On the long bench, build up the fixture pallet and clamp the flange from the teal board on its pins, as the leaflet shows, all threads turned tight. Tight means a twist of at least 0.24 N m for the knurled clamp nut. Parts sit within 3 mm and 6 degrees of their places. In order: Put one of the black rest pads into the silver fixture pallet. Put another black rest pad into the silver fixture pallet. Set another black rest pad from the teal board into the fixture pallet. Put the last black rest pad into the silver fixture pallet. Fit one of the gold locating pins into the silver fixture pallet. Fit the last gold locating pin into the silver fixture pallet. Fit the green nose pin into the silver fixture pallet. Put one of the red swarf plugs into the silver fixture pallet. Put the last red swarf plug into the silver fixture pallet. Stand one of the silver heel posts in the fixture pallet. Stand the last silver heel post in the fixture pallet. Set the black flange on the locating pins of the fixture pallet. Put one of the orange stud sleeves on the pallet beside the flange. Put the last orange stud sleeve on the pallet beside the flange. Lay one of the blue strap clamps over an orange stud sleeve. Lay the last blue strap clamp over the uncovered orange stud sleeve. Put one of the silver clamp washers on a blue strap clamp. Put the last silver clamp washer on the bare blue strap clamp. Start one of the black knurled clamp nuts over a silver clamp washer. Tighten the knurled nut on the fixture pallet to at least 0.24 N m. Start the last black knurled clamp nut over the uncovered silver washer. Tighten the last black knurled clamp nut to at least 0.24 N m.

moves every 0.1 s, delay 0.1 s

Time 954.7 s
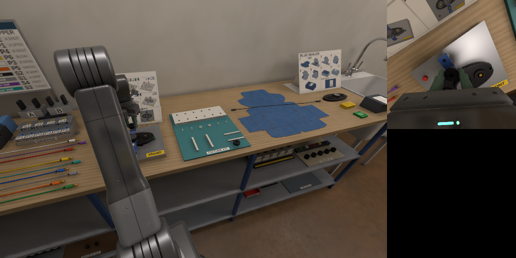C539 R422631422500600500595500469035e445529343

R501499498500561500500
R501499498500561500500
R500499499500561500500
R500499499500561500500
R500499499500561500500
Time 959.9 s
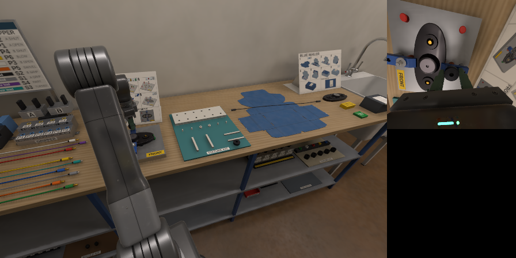C539 R422631422500600500456500590035e445530343

R501500499500561499500
R502500499500561499500
R502500499500560500500
R501500499500560500500
R501500499500561500500
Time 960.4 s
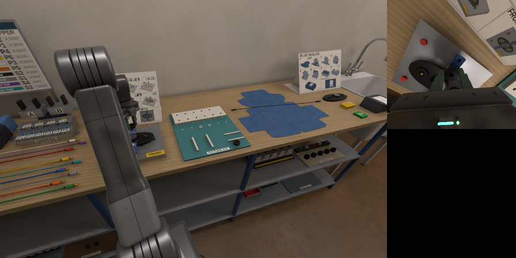C539 R422631422500600500562500579035e445530343

R501500499500561500500
R501500499500560500500
R501500499500560500500
R501500499500561500500
R501500498500561500500
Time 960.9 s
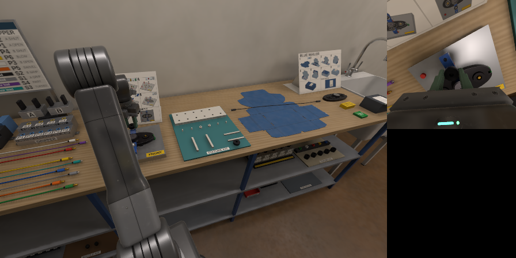C539 R422631422500600500595500468035e445530343

R501500499500560500500
R501500499500560500500
R501500499500561500500
R501500499500561500500
R501500499500560500500
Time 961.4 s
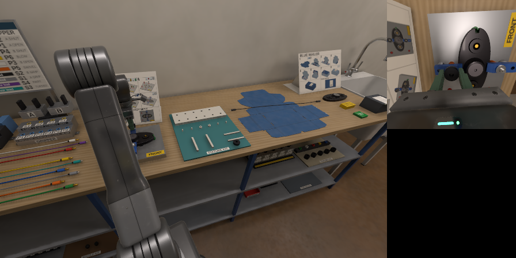C539 R422631422500600500512500401035e445530343

R500500499500560500500
R500500499500561500500
R500500499500557500510
R501500499500536500508
hold
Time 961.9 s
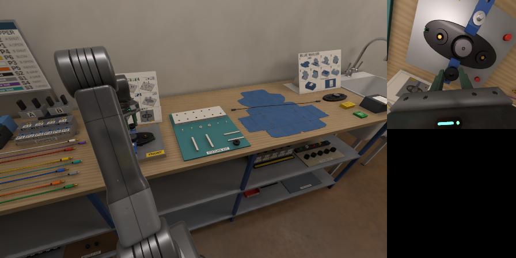C539 R422631422500600500427500432035e445530343

R501500499500502500500
hold
hold
R500499499500495500500
R500499499500475500500
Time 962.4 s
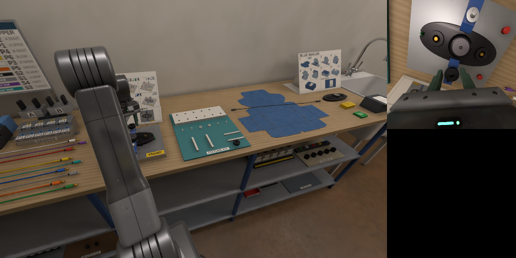C539 R422632422500600500425500433043e445530343

R500499500500454500500
R500499499500443500500
R500499499500441500500
R501499499500441501500
R501499499500441501500
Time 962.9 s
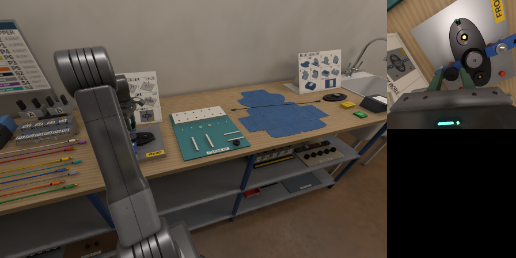C539 R422632422500600500514500401043e445530343

R501499499500440500500
R500499499500440500500
R500500499500441500500
R500500499500441500500
R500499499500441500500
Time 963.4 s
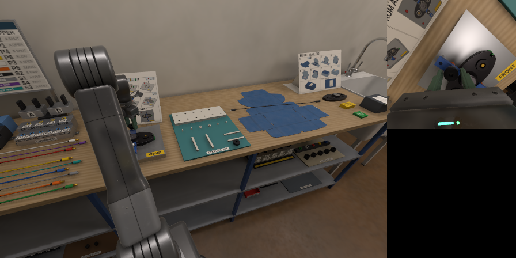C539 R422632422500600500590500457043e445530343

R500499500500441500500
R501499500500441500500
R501499499500440500500
R500499499500440500500
R500499499500441500500
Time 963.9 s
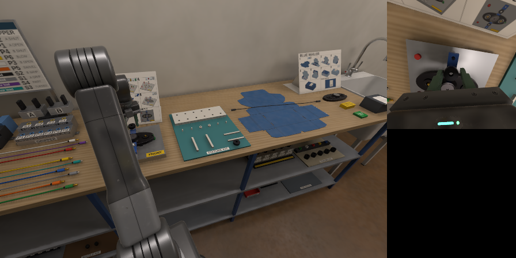C539 R422631422500600500572500570043e445530343

R500500499500441500500
R501499499500441500500
R501499499500441500500
R500499499500445500481
R500500499500465500500
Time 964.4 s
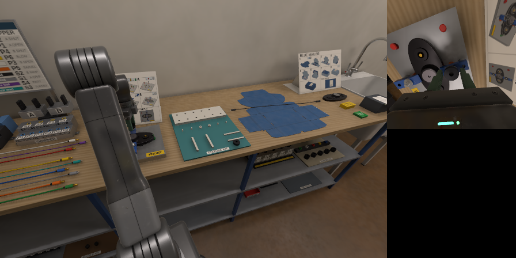C539 R422631422500600500473500596043e445530344

R500500499501487500500
R501499499
R501499499500500500500
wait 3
R501499499500523500500
R501499499500546500500
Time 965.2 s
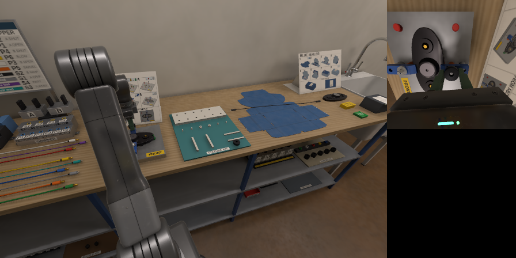C539 R422632422500600500462500593035e445530343

R500499499500556500500
R500499499500557500500
R501499499500557500500
R501499499500556500500
R501499499500556500500
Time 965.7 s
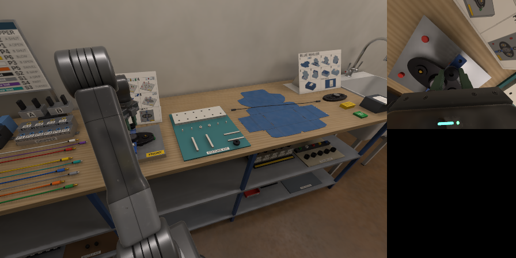C539 R422632422500600500562500578035e445530343

R501499499500556500500
R501499499500557500500
R501499499500557500500
R501499499500556500500
R501499499500556500500
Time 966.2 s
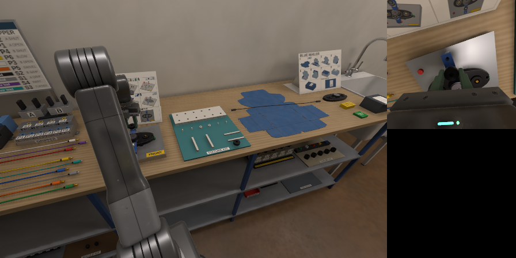C539 R422632422500600500599500486035e445530343

R501499499500557500500
R501499499500557500500
R501499499500557499500
R501499499500554499500
R501499499500535500500
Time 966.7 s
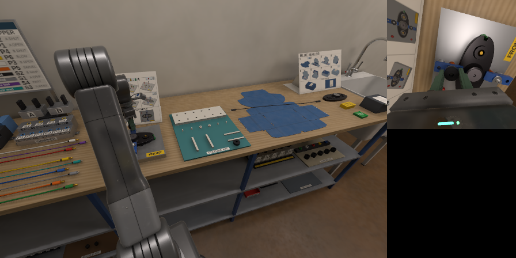C539 R422632422500600500539500408036e445530343

R501499499500514500500
hold
hold
R500499499500512500500
R500499499500522500500
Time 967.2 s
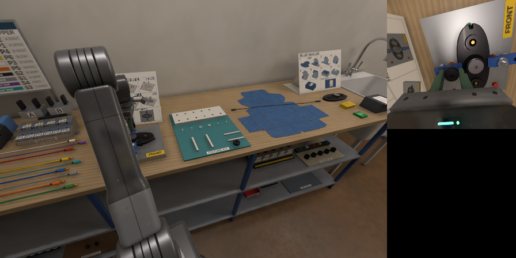C539 R422632422500600500517500401035e445530343

R500499499500516500500
R500499499500507500500
hold
hold
R501499499500514500500
